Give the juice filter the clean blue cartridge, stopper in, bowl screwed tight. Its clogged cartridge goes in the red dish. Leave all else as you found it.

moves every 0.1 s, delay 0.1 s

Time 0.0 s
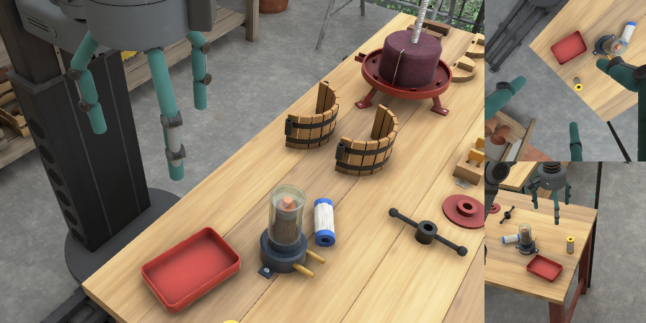C543 R475588353500600500562500579128e452509407

hold
B500495500
B500484500
B500469500
B500456500
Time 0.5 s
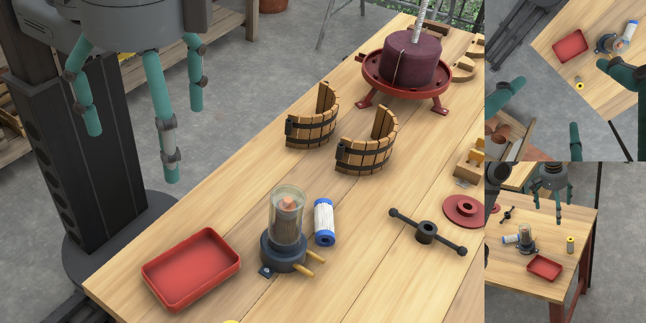C543 R473588351500600500562501579128e450509405

B500447500
B500444500
B500447500
B500455500
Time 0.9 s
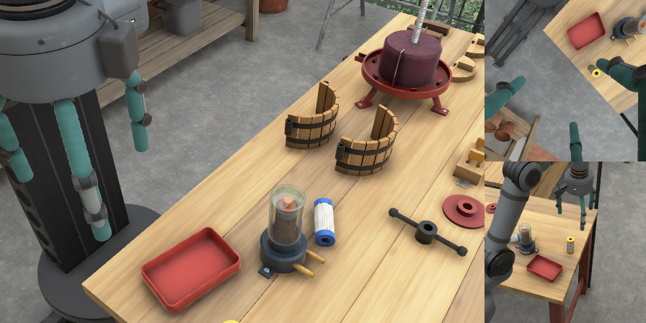C543 R458588331500600500562500579128e437509388

B500466500
B500481500
hold
hold
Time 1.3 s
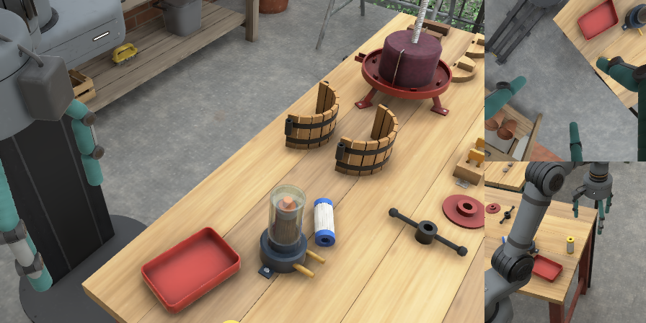C543 R450588321500600501562499579128e427509375

hold
hold
hold
hold
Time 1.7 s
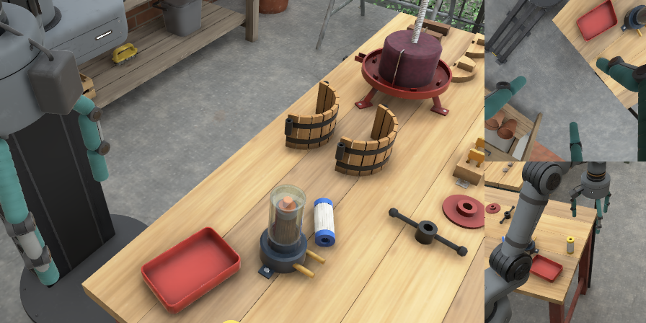C543 R451588322500600500562500579128e427509376

hold
R506503505500507500460
R514507511500515500460
R524511519500525500460
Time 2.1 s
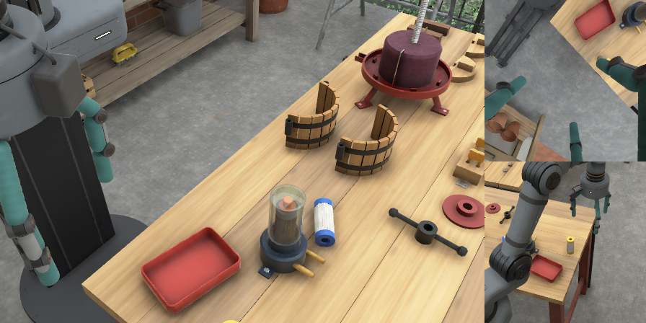C543 R452589323500600500568500574128e428509376

R532514526500535500500
R539517532500542500500
R543520535500547500500
R545520536500549500461
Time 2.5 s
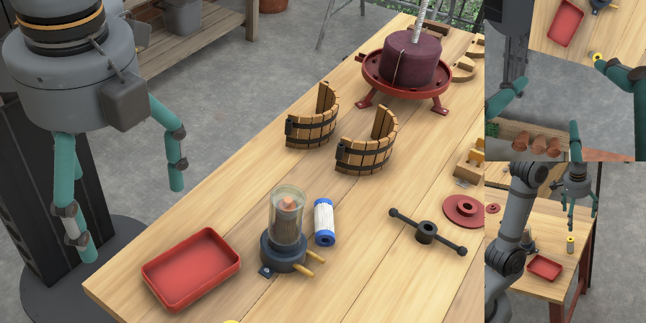C543 R467596335500600501596500526119e436508382

R545520537500549500500
R545520537499549500500
R545521536499550500500
R545520536500550499500
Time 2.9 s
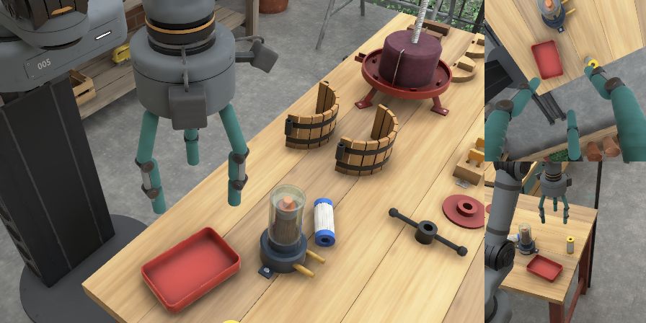C543 R488605351499600500588501453084e451509391

R544520536500549499500
R542520534500546500500
R539521532500542500500
R535526528500532499500
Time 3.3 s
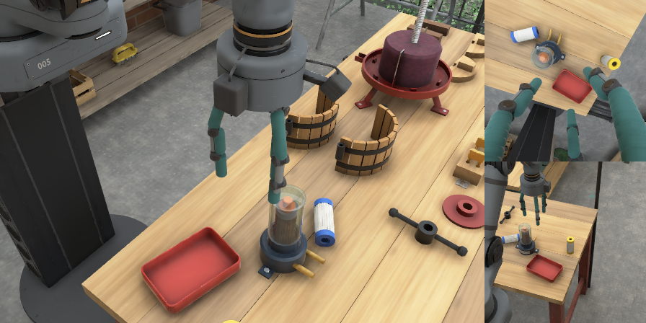C543 R507615366499600501535501406084e466513399

R529531523499522499500
R520529516499512499500
R513522510500504499500
R505511504
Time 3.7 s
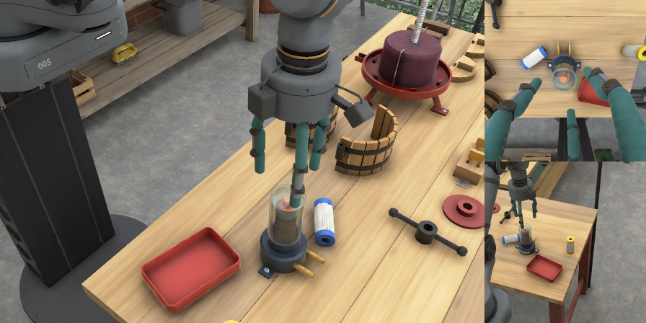C543 R519628375500600500507500400084e479521404

R501503501
hold
hold
R499509499500502500500
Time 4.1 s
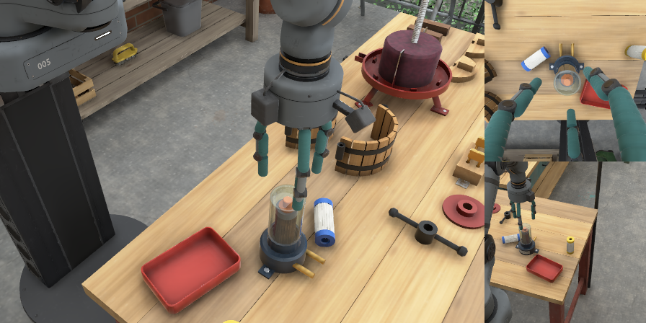C543 R519629376500600500507500400084e479521404

R497518498500504500500
R497522498500512500500
R498522499500521500500
R500522500500526500500
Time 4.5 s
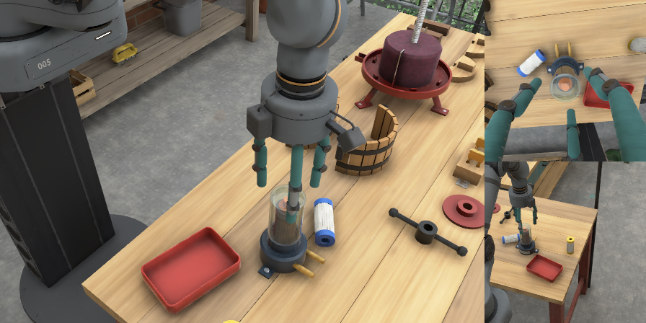C543 R518638375500600500489500401084e482526402

R500520500500527500500
R500517500500523500500
R500513500499518500500
R500507500499510500500
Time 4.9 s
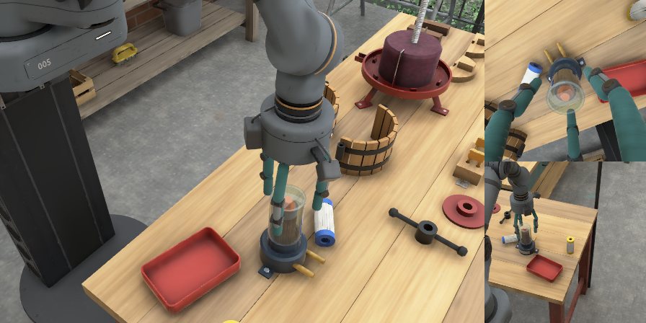C543 R518645375500600500455500411084e485530401

hold
hold
R500500500500500500460
R500500500500500500460
R500500500500500500460
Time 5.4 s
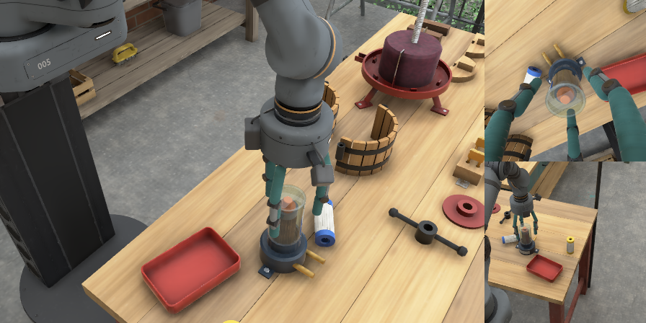C543 R518646375500600500452500412081e485531401

R500500500500500500460
R500500500500500500460
R500500500500500500460
R500500499500500499490
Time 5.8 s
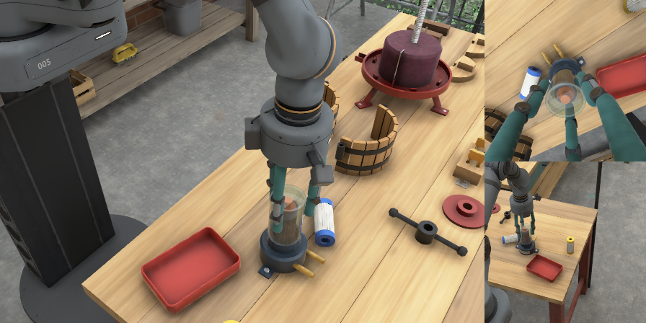C543 R518646375500600500452500412056e485531401

R501500499500500500490
R501500499500496500490
R501500499500477500500
R501500499500457500500
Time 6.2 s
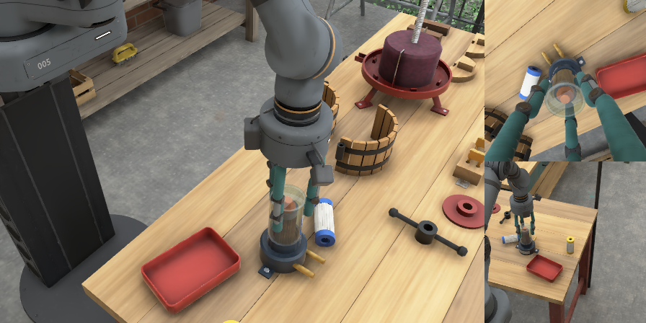C543 R518646375500600500454500411056e485531401

R501499499500448500500
R501499499500446500500
R501499499500446500500
R501499499500446500500
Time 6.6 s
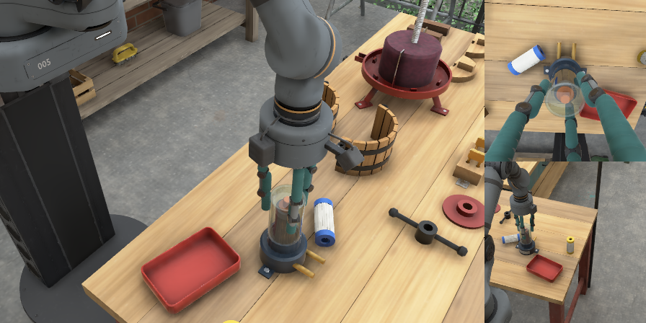C543 R518646375500600500533500406056e485530399

R501499499500446500500
R501499500500446500500
R501499500500447500500
R501498500500447500500
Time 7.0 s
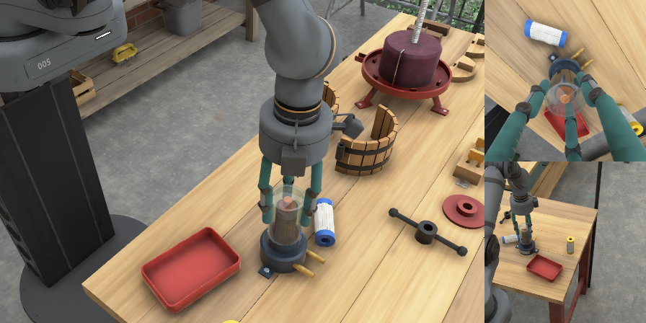C543 R518646375500600500587500450056e484529398

R501498500500446500500
R501498500500446500500
R501498500500447500500
R501498500500447500500
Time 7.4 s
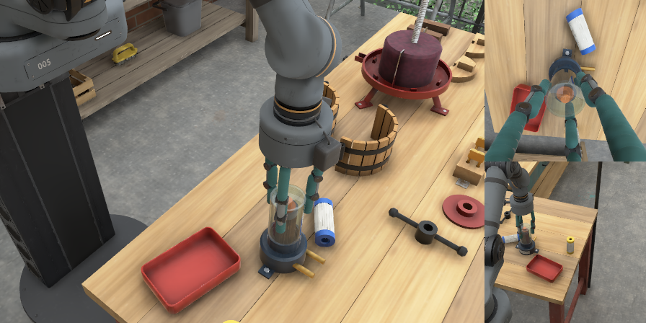C543 R518646375500600500596500528056e483529396

R501498500500447500500
R500498500500447500500
R500498500500447500500
R500497500500447500500
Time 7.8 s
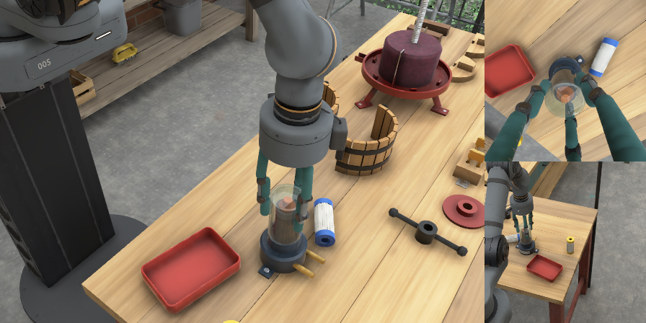C543 R518646375500600500546500589056e482529395

R500497500500447500500
R500497500500447500500
R500497500500447500500
R500497500500448500500
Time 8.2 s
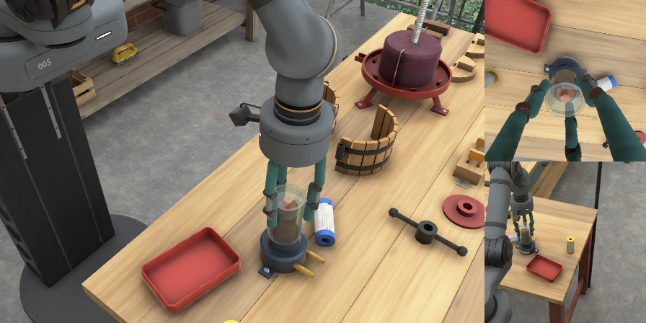C543 R518645375500600500458500591056e481530394

R500497500500448500500
R500497500500447500500
R500497500500447500500
R500496500500447500500
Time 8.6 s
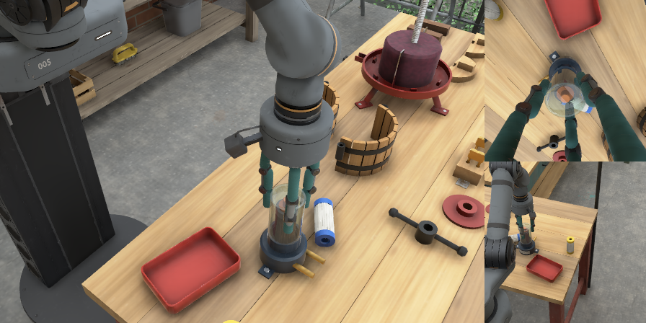C543 R518645375500600500406500533056e480530393

R500496500500447500500
R500496500500451500500
R500496500500470499500
R500496500500490499500
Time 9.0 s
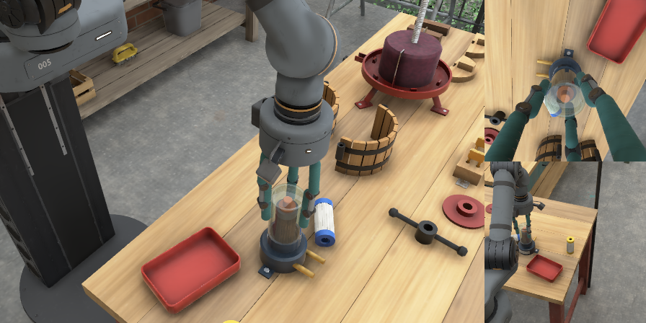C543 R518645375500600500408500461056e479531393

hold
hold
R500496500500500500513
hold
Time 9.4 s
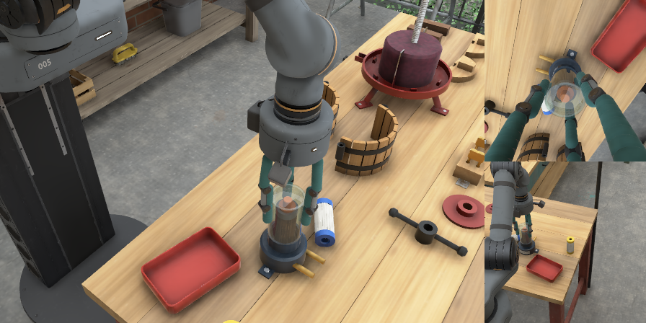C543 R518645375499600500410500457056e479531393

hold
R499500500
hold
hold
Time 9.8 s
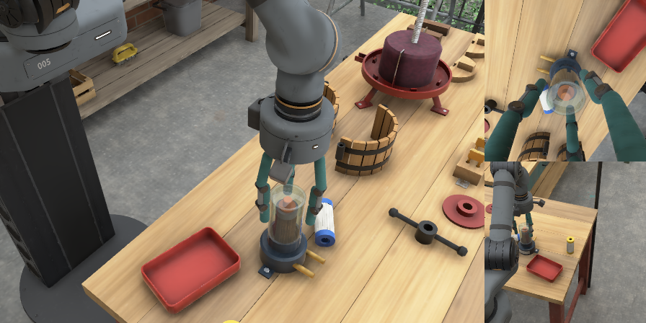C543 R518644375500600500410500457069e479530393

R499501501500512500500
R499501501500534500500
R500500500500549500500
R500500500500553500500
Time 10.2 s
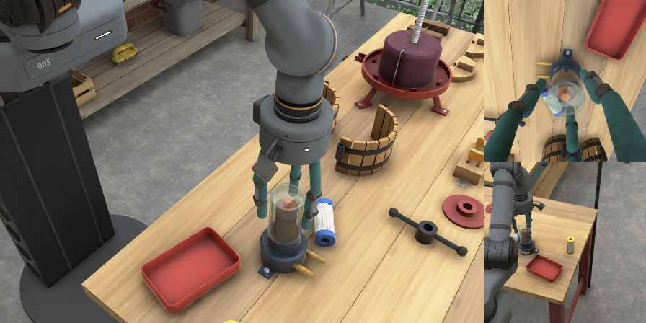C543 R518644375500600500400500500069e479530393

R500500500500554500500
R499500500500554500500
R500501500500554500500
R500501500500554500500
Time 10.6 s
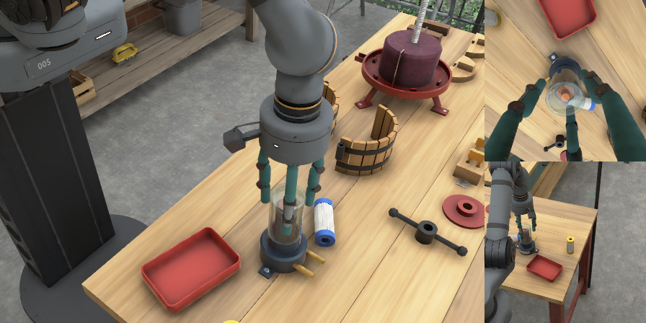C543 R518645375500600500425500566069e480529394

R500500501500554500500
R500500500500554500500
R500500500500553500500
R500501500500553500500
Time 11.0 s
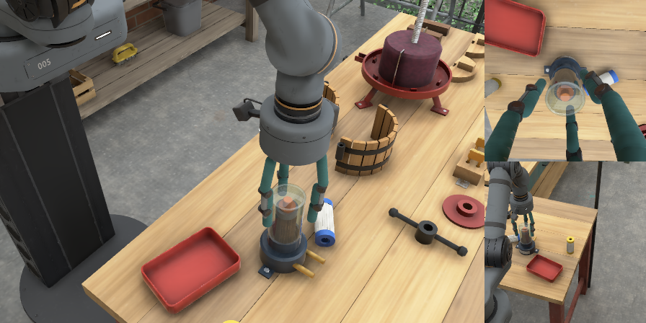C543 R518645375500600500498500600069e481529395

R500501500500554500500
R500500500500554500500
R500500500500554500500
R500500500500554500500
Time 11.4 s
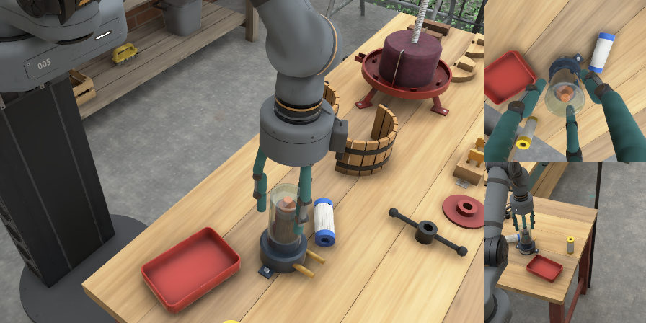C543 R518645375500600500572500570069e482529396

R500500500500553500500
R500500500500553500500
R500500500500554500500
R500501500499554500500
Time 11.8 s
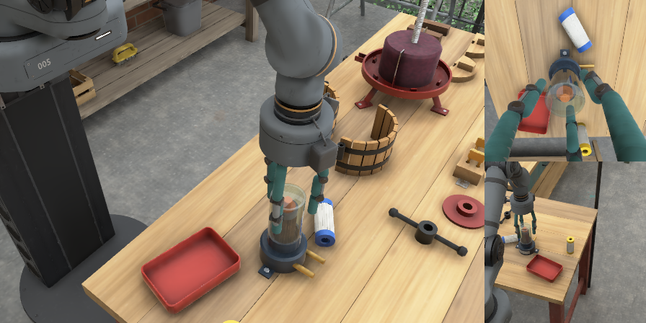C543 R518645375500600501600500495069e483529397

R500501500499553500500
R500500501500553500500
R500500500500542500500
R500500500500520500500
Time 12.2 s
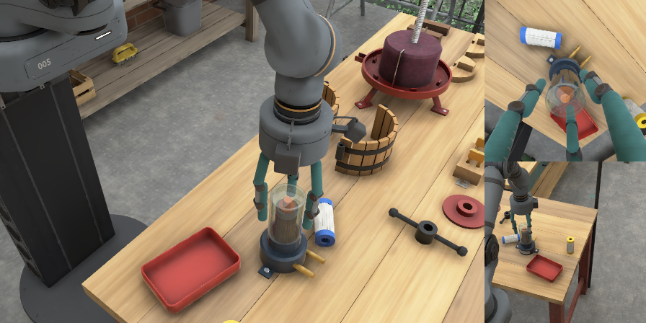C543 R518645375500600500566500425069e484529398

hold
hold
R500500500500499500460
R500500500500500500460
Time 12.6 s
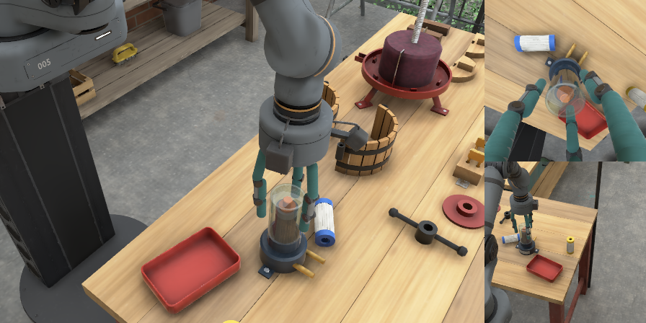C543 R518645375500600500559500419068e484529399

R500500500500500500460
R500500500500500500460
R500500500500500500490
R500500500500500500490
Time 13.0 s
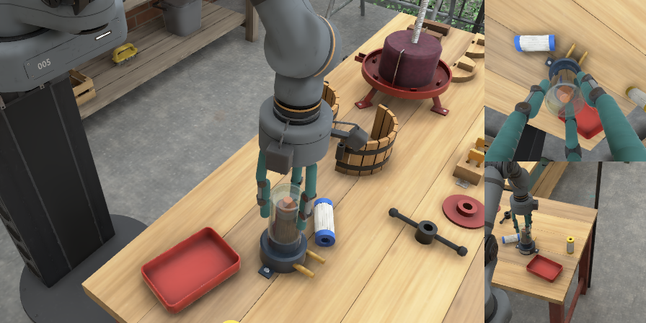C543 R518645375500600500558500419056e484529399

R500500500500496500490
R500500500500479500500
R500500500500460500500
R500500500500451500500
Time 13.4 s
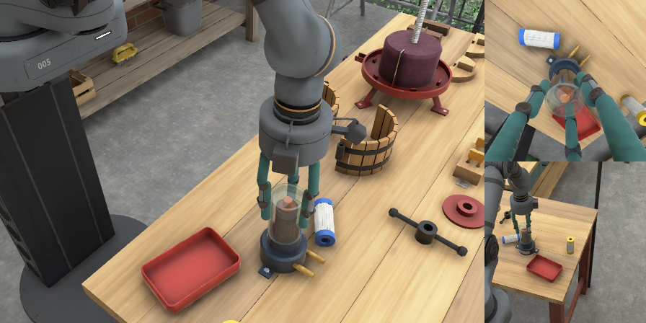C543 R518645375500600500575500434056e484529398

R500499500500450500500
R500499500499450500500
R500499500499450500500
R500499500499451500500
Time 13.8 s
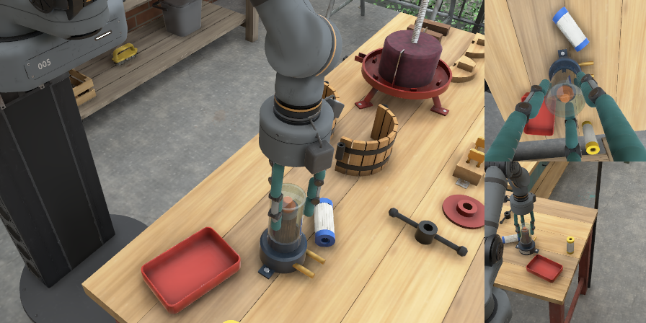C543 R518645375500600500599500514056e483529397

R500499500499451500500
R500499500499450500500
R500498500499450500500
R500498500499450500500
